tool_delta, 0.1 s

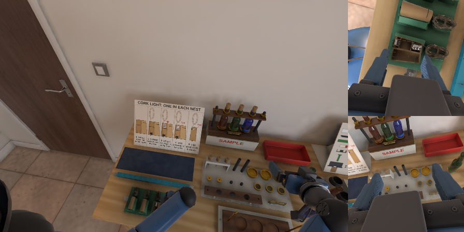R 399 563 276, 15 57 81, 98 0 -18, 94. L -60 904 240, -49 87 5, 10 0 99, 62. Base. Camera 946, 0 73 68, 100 0 0

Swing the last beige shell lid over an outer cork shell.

R500500500 L500501504500500500500
